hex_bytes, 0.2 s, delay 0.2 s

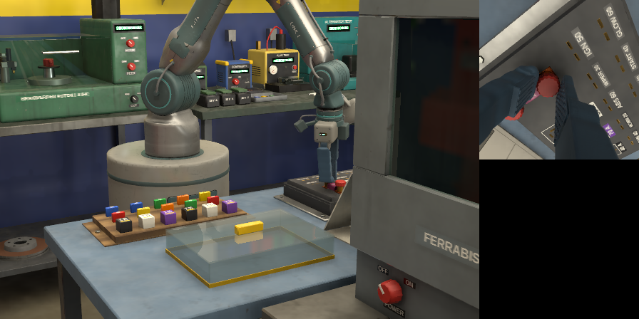R 223 425 1573, 4 99 9, 37 -10 92, 24. Base. Camera 499, 0 24 97, 100 0 0

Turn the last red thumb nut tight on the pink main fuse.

7FB7FC7FF8018017F490C800800800
